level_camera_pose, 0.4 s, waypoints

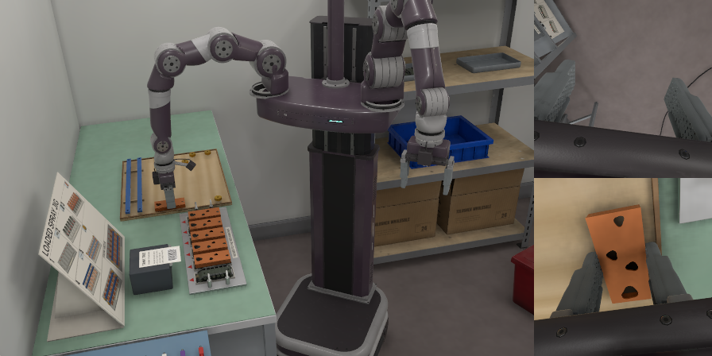R -384 1001 1704, 0 100 1, 20 1 -98, 46. L 362 738 1276, 0 100 0, 91 0 -42, 94. Base. Camera 1031, -3 48 88, 100 5 0
R404750676500600501520501402046 L590684569500600500591500458094 B500500500

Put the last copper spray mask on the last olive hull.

R404747676500600501520500402040
